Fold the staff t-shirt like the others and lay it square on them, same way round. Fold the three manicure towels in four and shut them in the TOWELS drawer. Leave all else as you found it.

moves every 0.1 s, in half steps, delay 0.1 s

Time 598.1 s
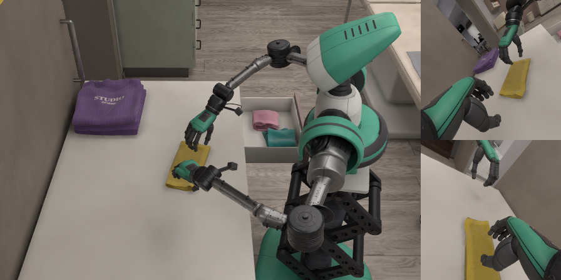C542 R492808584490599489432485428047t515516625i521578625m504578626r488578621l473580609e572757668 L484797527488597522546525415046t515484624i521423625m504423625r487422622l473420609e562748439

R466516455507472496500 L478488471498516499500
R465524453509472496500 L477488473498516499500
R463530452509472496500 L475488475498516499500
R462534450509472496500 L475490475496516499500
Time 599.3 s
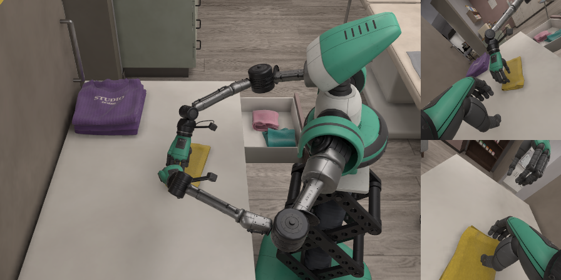C542 R476820564500600498469498405047t515516625i521578625m504578626r488578621l473580609e551763632 L474793516495598520525521405046t515484624i521423625m504423625r487422622l473420609e553758445

hold
R500504500
R500510500
R500516498
R500520498500500502500
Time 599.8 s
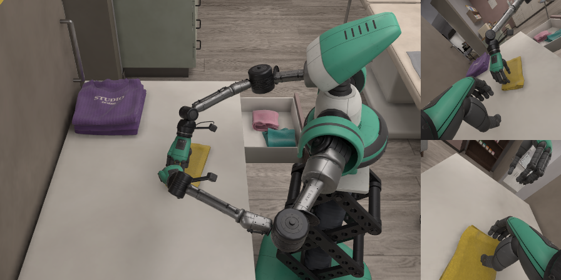C542 R476822564500600498468498405047t515516625i521578625m504578626r488578621l473580609e551764631 L474793516495598520525521405046t515484624i521423625m504423625r487422622l473420609e553758445

R501524498
R501524498
R500518498e500500494
R498512500
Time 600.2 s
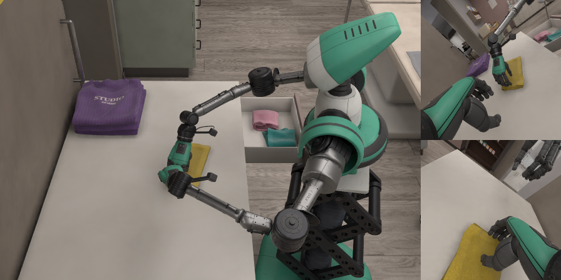C542 R476827563499600498469498405047t515516625i521578625m504578626r488578621l473580609e551766630 L474793516495598520525521405046t515484624i521423625m504423625r487422622l473420609e553758445

hold
L500500500
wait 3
R502502500
R502506500
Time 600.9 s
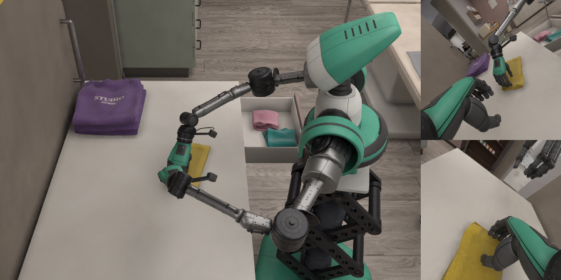C542 R476828563499600499468498405047t515516625i521578625m504578626r488578621l473580609e551766629 L474793516495598520525521405046t515484624i521423625m504423625r487422622l473420609e553758445

R500506500
R500506500
R500506500
R500506500
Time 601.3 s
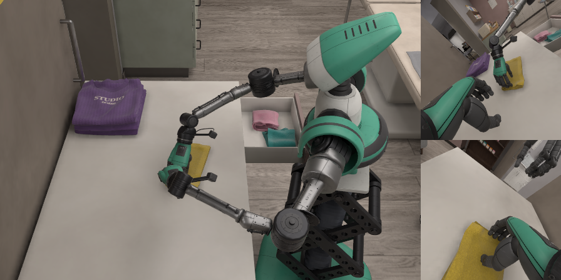C542 R476829563499600499468498405047t515516625i521578625m504578626r488578621l473580609e551766629 L474793516495598520525521405046t515484624i521423625m504423625r487422622l473420609e553758445

R500506500
R502506500
hold
hold
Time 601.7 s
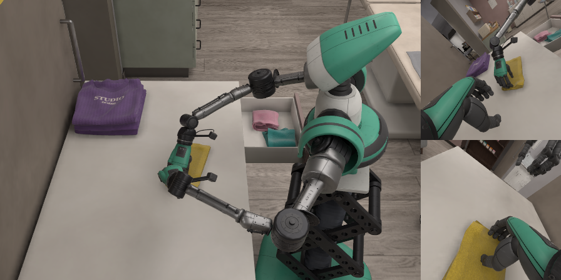C542 R476830563499600498468498405046t515516625i521578625m504577626r488578621l473580609e552767628 L474793516495598520525521405046t515484624i521423625m504423625r487422622l473420609e553758445

hold
R500504500i500499500
Rt501500500m501500499
hold
R500504500t501501500
R500506500
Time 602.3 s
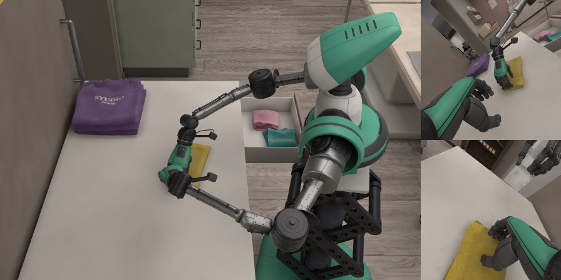C542 R476830563499600498468498405046t515516624i521577625m504577625r488578621l473580609e552767628 L474793516495598520525521405046t515484624i521423625m504423625r487422622l473420609e553758445

hold
Rm500500501
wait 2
R502506501t500506500i500495500m500496500r500495500l500495500
R503506503m500495500
R501506506i500495500r500495500l500495500
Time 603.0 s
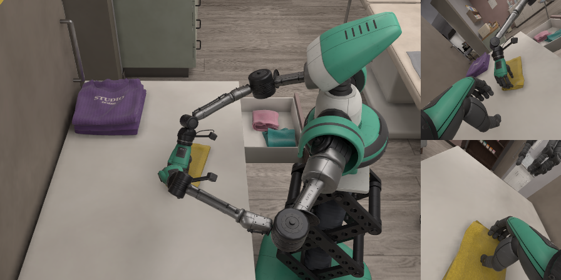C542 R476831563499600498468498405045t515516625i521576625m504576625r488577621l473579609e552767628 L474793516495598520525521405046t515484624i521423625m504423625r487422622l473420609e553758445

R501506506t500505500i500494500m500495500r500495500l500495500
R501506506t500505500m500495500l500495500
R501506506t500505500i500494500m500495500r500496500l500495500
R501506506t500506500i500494500m500495500r500496500l500495500
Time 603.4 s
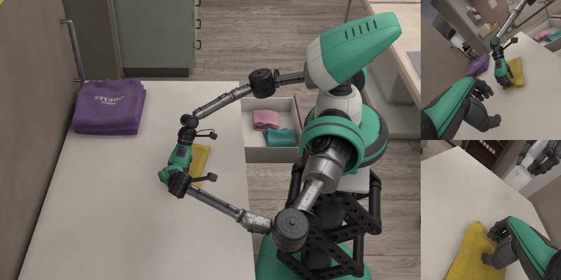C542 R476831564499600498468498405035t515520625i521570626m504570625r488570621l472572609e552767629 L474793516495598520525521405046t515484624i521423625m504423625r487422622l473420609e553758445

R501506506t500506500i500494500m500495500r500496500l500495500
R501508506t500507499i500494499m500495500r500496500l500495500
R501508506t500507499i500493499m500495500r500496500l500495500
R502506508t500507500i500494500m500495500r500496500l500495500
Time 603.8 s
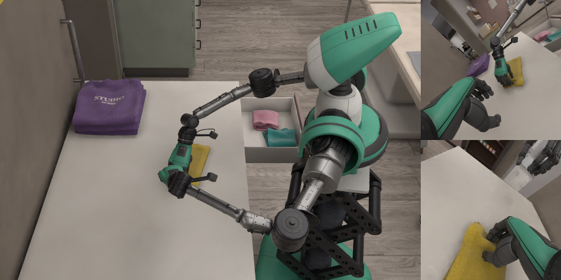C542 R476831565499600498468498405024t515525625i521564626m504565625r488565621l472566609e552767630 L474793516495598520525521405046t515484624i521423625m504423625r487422622l473420609e553758445

Rm500495500r500496500l500495500
R501506506t500506500i500495500m500495500r500496500l500495500
R501508506t500507499i500493499m500495500r500496500l500495500
R502508508t500508499i500493499m500495500r500495500l500495500
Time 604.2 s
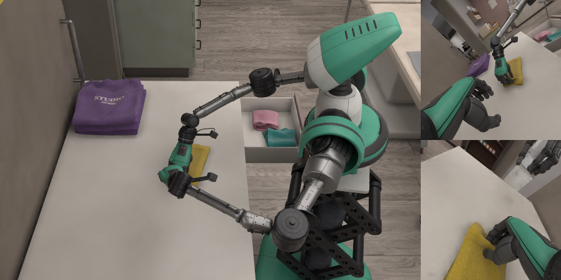C542 R477831566499600498468498405014t515530625i521559626m504559625r488560621l472559609e552767631 L474793516495598520525521405046t515484624i521423625m504423625r487422622l473420609e553758445

R502506508t500504499i500497499m500495500r500495500l500495500
R502506508m500494499r500495500l500494500
R502508508t501503499m500493499r500495500l501494500
R502508508m500493499r500495500
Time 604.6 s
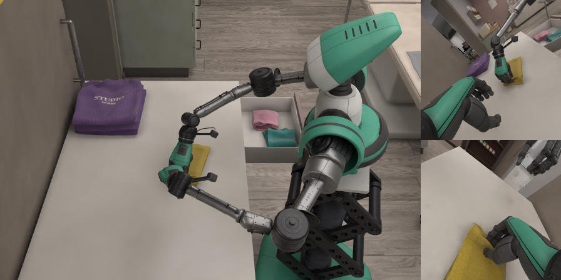C542 R477830566499600498469498405011t514531625i521558626m504555626r488555622l472553609e553767632 L474793515495598520525521405046t515484624i521423625m504423625r487422622l473420609e553758445

Rt502510497i499494498m500497498r500496500l501500500
Rt504527491i499486495m500494496r500497500
Rt506540482i498478491m501490494
Rt507543478i498476489m501488494
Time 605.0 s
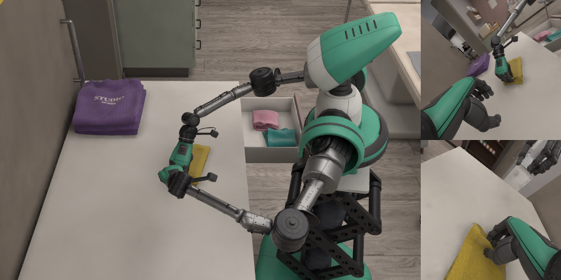C542 R477831567499600498469498405008t513532624i521557626m504553625r488550622l473550609e553768632 L474793516495598520525521405046t515484624i521423625m504423625r487422622l473420609e553758445

Rr500498499l500499500
R500506502t507541478m500486493r500497499
Rt508541478i496479490r500496499l500498500
Rm501485493
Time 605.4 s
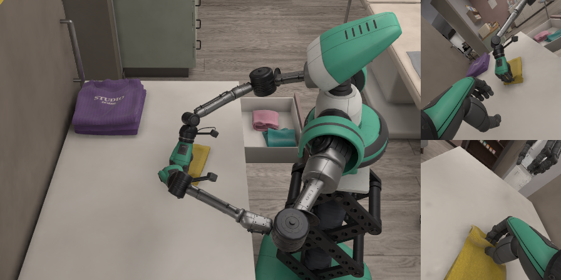C542 R477831567499600498468498405004t512535624i523554625m504554626r487551623l473550610e553768632 L474793516495598520525521405046t515484624i521423625m504423625r487422622l473420609e553758445

Rt509542478i497478489
Rr502492496
R500500500500500500500
R500496502
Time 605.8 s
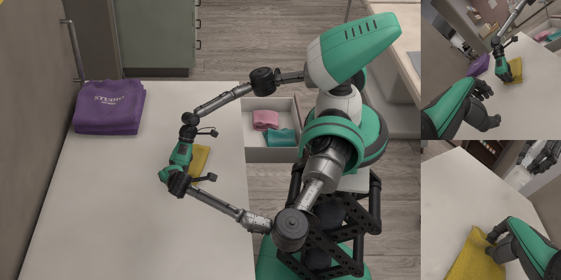C542 R477831567499600498468498405004t512535624i521553625m509554626r487550623l473549610e553767632 L474793516495598520525521405046t515484624i521423625m504423625r487422622l473420609e553758445

R501494506498500499500
R503486512494498500500
R504476517492498502500
R505468526490498502500
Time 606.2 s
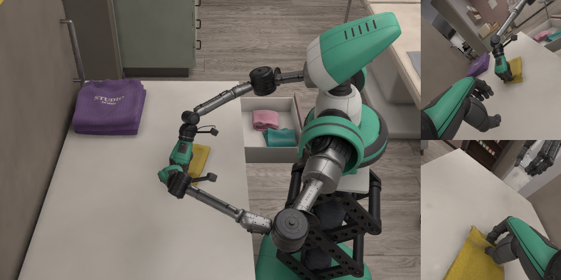C542 R477829568499600496469496405004t512535624i521553625m509554626r487549622l473549610e553768634 L474793515495598520525521405046t515484624i521423625m504423625r487422622l473420609e553758445

R507468529486498503500
R510476532485500504500
R511482534483500504500
R509484535481500505500
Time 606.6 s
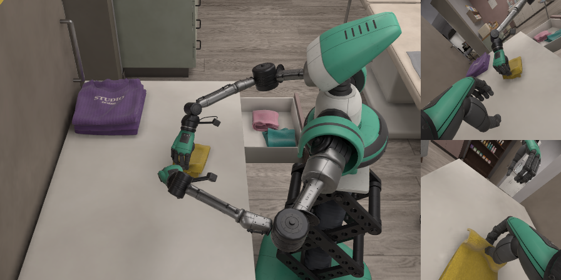C542 R479823574496599488470487406004t512535624i522553625m509554627r487549622l473549610e557768643 L474793516495598520525521405046t515484624i521423625m504423625r487422622l473420609e553758445

R509488537481500505500
R509492537481500505500
R512496538479500505500
R512498538479500505500e532520527
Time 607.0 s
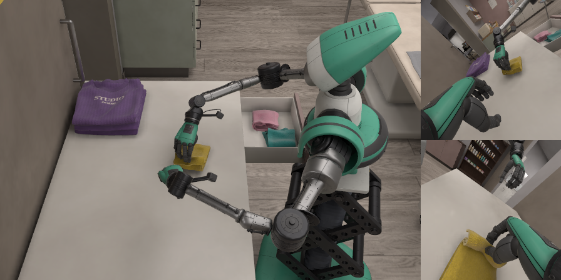C542 R481820581492596474471473408004t512535624i522554625m509555627r487549622l473549610e563773651 L474793516495598520525521405046t515484624i521423625m504423625r487422622l473420609e553758445

R512502538481500505500i498477489
R511506536481500505500
R512512538481500505500
R508512533483500504500m496484491
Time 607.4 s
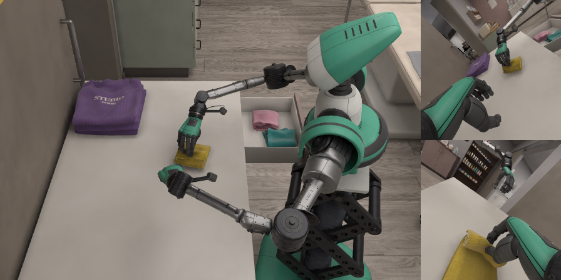C542 R483820588487591460472458414004t512536624i521554626m509555627r487549622l473549610e570777656 L474793516495598520525521405046t515484624i521423625m504423625r487422622l473420609e553758445

R506512525486500503500m496483491
R504508515
Rt509541478i499476488
Rt510542478i499475488
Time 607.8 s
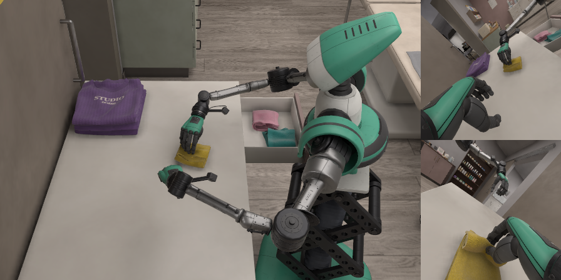C542 R484822594485586451474449418003t511536624i520555626m502555627r487549622l473549610e574782656 L474793516495598520525521405046t515484624i521423625m504423625r487422622l473420609e553758445

R502500500500500500500
hold
R500500500i498474487m505483491
hold
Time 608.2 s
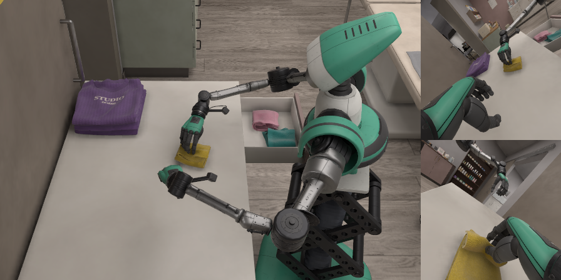C542 R484822594485586451474449418003t512536624i521555626m501554627r487549622l473549610e574782656 L474793516495598520525521405046t515484624i521423625m504423625r487422622l473420609e553758445

R500500500t509542477
R501502504498500500500
R504506507496498501500
R504508509496498501500
R504508507496500501500
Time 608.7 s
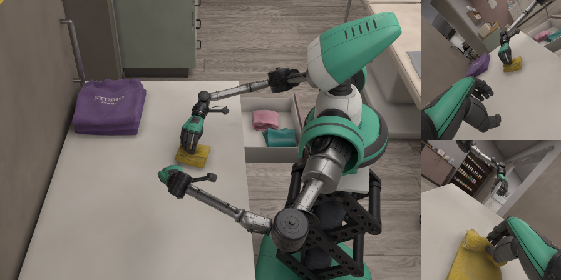C542 R485823595485585450475448419003t512536624i521555626m502555627r487549622l473549610e574782656 L474793516495598520525521405046t515484624i521423625m504423625r487422622l473420609e553758445

R504508507496500501500
R502508508496500501500
R501504506
hold
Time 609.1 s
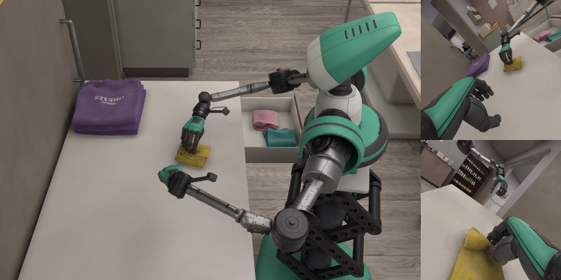C542 R485824596484584448475445420003t512536624i521555626m502555627r487549622l473549610e575784656 L474793516495598520525521405046t515484624i521423625m504423625r487422622l473420609e553758445

hold
hold
R500496498504500499500t508536482i499478490m503486493r501497498l499503500
R499494496508500498500t505514495i500496497m502501497r500508500l497513501
R499490496510500498500t503490500i501513499m501514498r499519501l498522501
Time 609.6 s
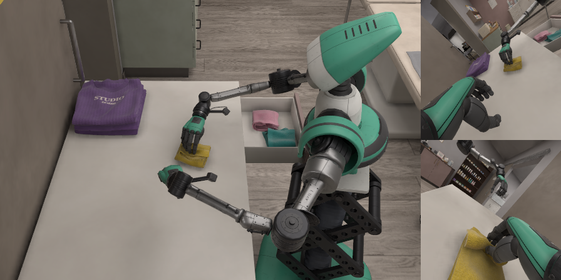C542 R485824596484584448475446420004t512536624i520555626m502555627r487549622l473549609e575783656 L474793516495598520525521405046t515484624i521423625m504423625r487422622l473420609e553758445

R497488497514500497500t503482501i501518500m501518498r500519500l500522500
R496486493515500496500t503480500i500517498m501516498r501514499l502514499
R498488492515500496500t501488500i500510499m501509499r501510499l502508499e488474509
R498490490515500496500t500497500i500503500m500502500l501504499
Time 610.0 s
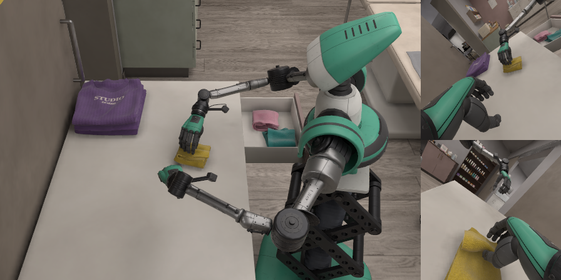C542 R485822596487589457474455415035t515522625i521572626m504572625r487569622l471573610e574780657 L474793516495598520525521405046t515484624i521423625m504423625r487422622l473420609e553758445

R496492493515500496500i500499501
R497494488515500496500
R498496490515500496500t500501500i500499500
R498498490515500496500
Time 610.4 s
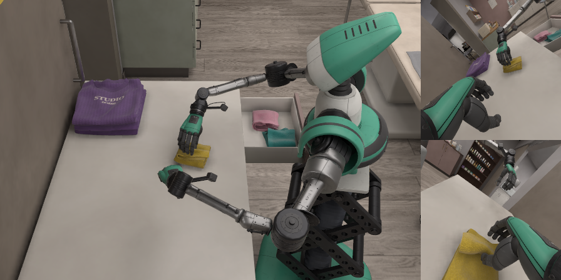C542 R484821594490594467472465410041t515518625i521575626m504574625r487575622l472577609e571775658 L474793516495598520525521405046t515484624i521423625m504423625r487422622l473420609e553758445

R497498488515500496500
R497498486515500496500
R497498486515500496500
R497496488515500496500
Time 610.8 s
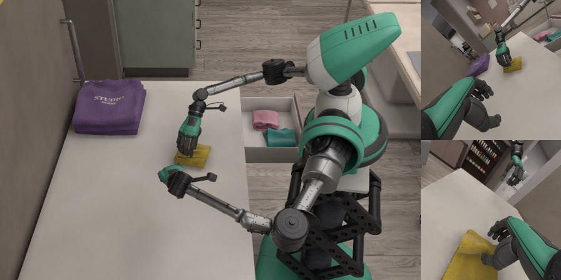C542 R484821592493597478471477407040t515519624i521574626m504574625r487575622l472577609e567772656 L474793516495598520525521405046t515484624i521423625m504423625r487422622l473420609e553758445

R499498488513500495500
R497498488512500497500
R498500492510502498500
R499498496
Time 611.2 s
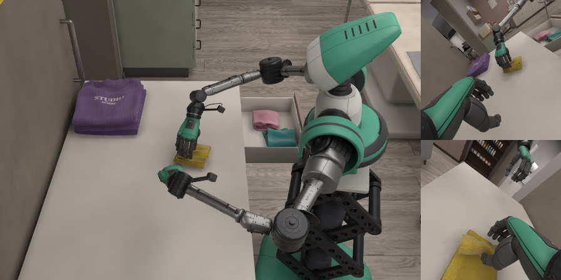C542 R483821590496599488471488405040t515519624i521574626m504574625r487575622l472577609e564768654 L474793516495598520525521405046t515484624i521423625m504423625r487422622l473420609e553758445

hold
hold
hold
R500500498504500499500
R499502494508498498500
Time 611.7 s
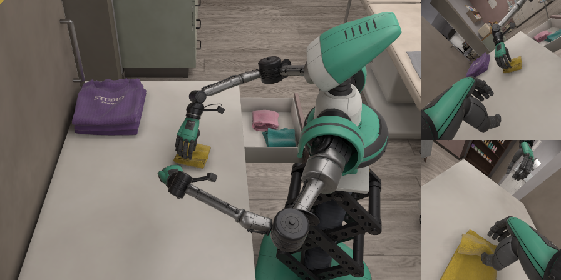C542 R483821589497599490470490405040t515519624i521574626m504574625r487575622l472577609e563768653 L474793516495598520525521405046t515484624i521423625m504423625r487422622l473420609e553758445

R498504492512498497500
R499506494515500496500
R500506494517500494500e481478484
R500504498517500494500
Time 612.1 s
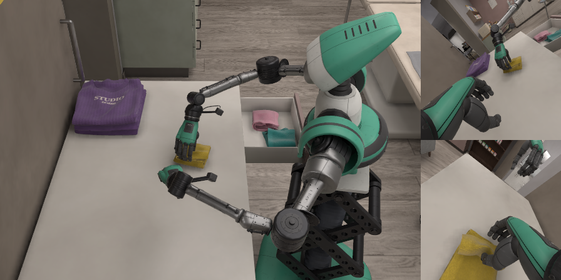C542 R483822588500600500470500404040t515519624i521574626m504574625r487575622l472577609e560766651 L474793516495598520525521405046t515484624i521423625m504423625r487422622l473420609e553758445

R500506502517500496500
R502506510517500496500
R503504514515500496500
R504502517512500497500
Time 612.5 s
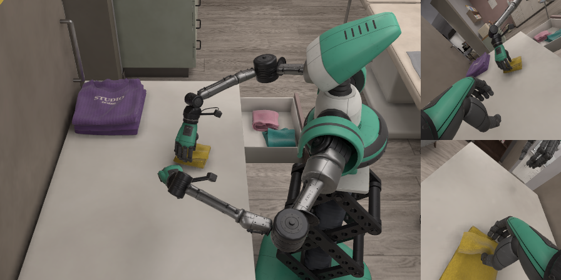C542 R483824590504599513471513405040t515519624i521574626m504574625r487575622l472577609e557762648 L474793516495598520525521405046t515484624i521423625m504423625r487422622l473420609e553758445

R505500521508500498500
R507500527506500499500
R509500529506500499500
R509500527506500499500
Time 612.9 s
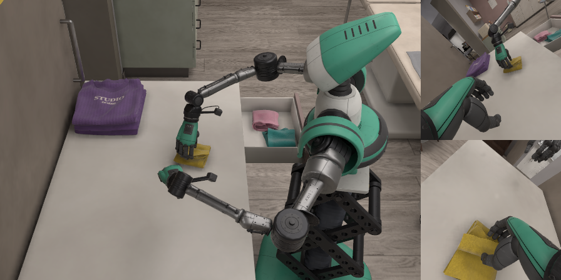C542 R485824595505598518471519406040t515519624i521575626m504574625r487575622l472577609e557761649 L474793516495598520525521405046t515484624i521423625m504423625r487422622l473420609e553758445

R507500527505500497500
R507500527505500497500
R506500525504500499500
R508502525504500499500
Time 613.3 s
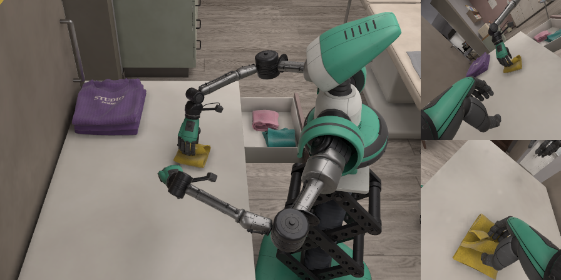C542 R486824601507597522471523407040t515519624i521574626m504574625r487575622l472577609e559760651 L474793516495598520525521405046t515484624i521423625m504423625r487422622l473420609e553758445

R509502527504500499500
R507502527504500499500
R507500527504500499500
R506500525504500499500e505490511
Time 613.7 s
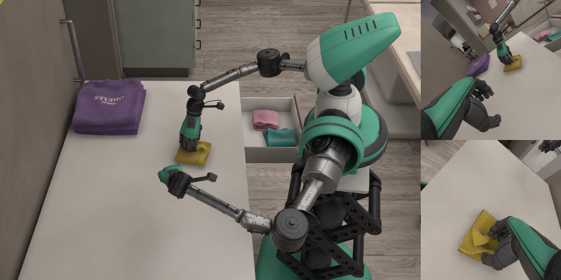C542 R488824606507597525471526408040t515519624i521575626m504574625r487575622l472577609e561760654 L474793516495598520525521405046t515484624i521423625m504423625r487422622l473420609e553758445

R506500525504500499500
R507500527504500499500
R509500527504500499500
R507500527504500499500
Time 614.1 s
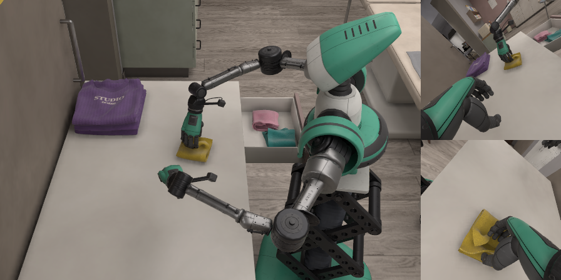C542 R489825612508596527472528408040t515519624i521575626m504574625r487575622l472577609e562758657 L474793516495598520525521405046t515484624i521423625m504423625r487422622l473420609e553758445

R506498525
R506494523
R505486521498500500500
R504478517496500501500i500499499
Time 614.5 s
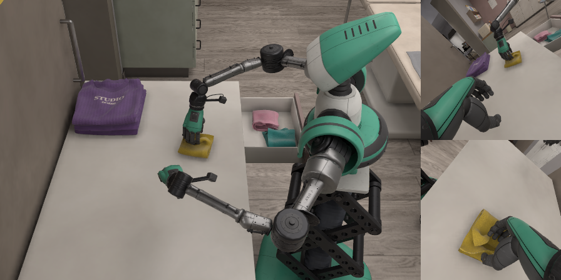C542 R491824617508596528472529409040t515519624i521575626m504574625r487575622l472577609e564758660 L474793516495598520525521405046t515484624i521423625m504423625r487422622l473420609e553758445

R502474510492500502500
R501474504490500502500i499500500
R502474500488500503500i500501501
R501474498488500503500
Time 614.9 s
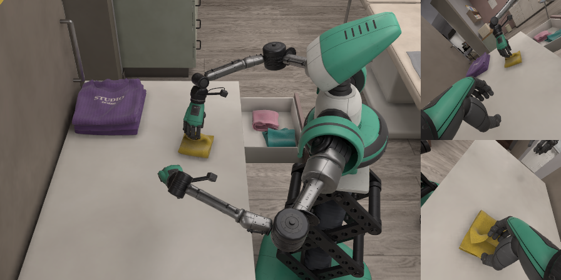C542 R491819619507597523471524407040t515519624i521574625m504574625r487575622l472577609e567757663 L474793516495598520525521405046t515484624i521423625m504423625r487422622l473420609e553758445

R499478494490500502500
R499484494494500501500
R499490496
hold
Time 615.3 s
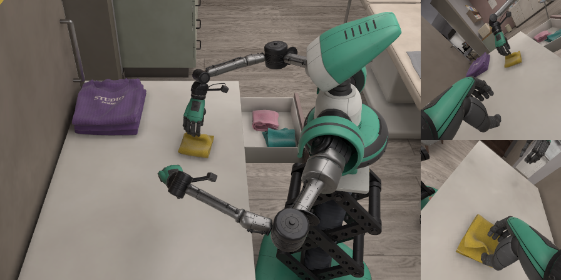C542 R491814618505598517471517406040t515519624i521575626m504574625r487575622l472577609e568757664 L474793516495598520525521405046t515484624i521423625m504423625r487422622l473420609e553758445

hold
hold
R499500494498500500500t500495500i500505500m500506500r500505500l500505500
R495500489496502501500t500494500i500506500r500506500
R492500484494502501500l500505500
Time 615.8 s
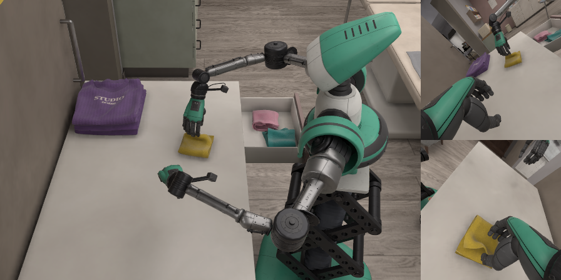C542 R491814617505599516471517406045t515517624i521577626m504577625r487578622l472580609e568757664 L474793516495598520525521405046t515484624i521423625m504423625r487422622l473420609e553758445

R491498480492500502500e492498492
R490498478492500502500
R490498478492500502500
R493502479492500502500
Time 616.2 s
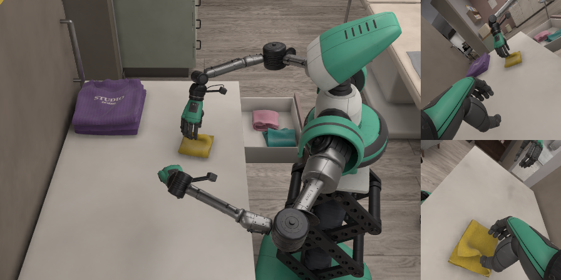C542 R488814612504599511470511405052t515513624i521580626m504580625r487581622l472583609e567757663 L474793516495598520525521405046t515484624i521423625m504423625r487422622l473420609e553758445

R493500481492500502500
R493502479492500502500
R491504480492500502500
R493510481491500504500
